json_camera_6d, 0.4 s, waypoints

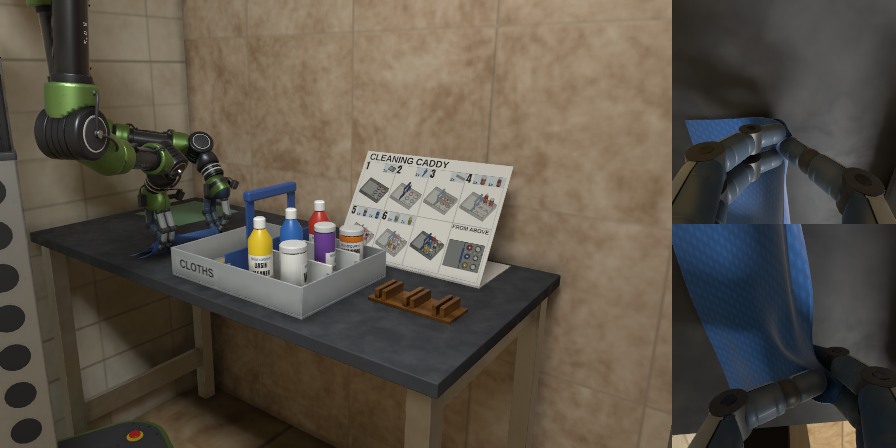R -472 45 1506, 0 96 27, 78 17 -60, 0, tips 0 21 126, 12 24 148, -12 23 147. L -343 7 1658, -1 96 26, 78 17 -60, 0, tips 0 5 143, 12 -7 145, -12 -7 145. Base. Camera 489, 0 -96 -26
{"right": {"position": [-0.472, 0.045, 1.506], "rotation": [0.627, -0.207, 0.751, 0.779, 0.171, -0.603], "gripper": 0.000, "thumb": [0.000, 0.021, 0.126], "index": [0.012, 0.024, 0.148], "middle": [-0.012, 0.023, 0.147]}, "left": {"position": [-0.343, 0.007, 1.658], "rotation": [0.626, -0.203, 0.753, 0.780, 0.169, -0.603], "gripper": 0.000, "thumb": [0.000, 0.005, 0.143], "index": [0.012, -0.007, 0.145], "middle": [-0.012, -0.007, 0.145]}, "base": [0.000, 0.000, 0.000]}

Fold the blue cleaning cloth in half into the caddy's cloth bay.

{"right": {"position": [-0.474, 0.036, 1.506], "rotation": [0.627, -0.204, 0.752, 0.779, 0.176, -0.602], "gripper": 0.001, "thumb": [0.000, 0.027, 0.117], "index": [0.012, 0.020, 0.147], "middle": [-0.012, 0.020, 0.147]}, "left": {"position": [-0.344, -0.003, 1.655], "rotation": [0.626, -0.204, 0.753, 0.780, 0.169, -0.603], "gripper": 0.000, "thumb": [0.000, -0.002, 0.140], "index": [0.012, -0.002, 0.142], "middle": [-0.012, -0.002, 0.143]}, "base": [0.000, 0.000, 0.000]}
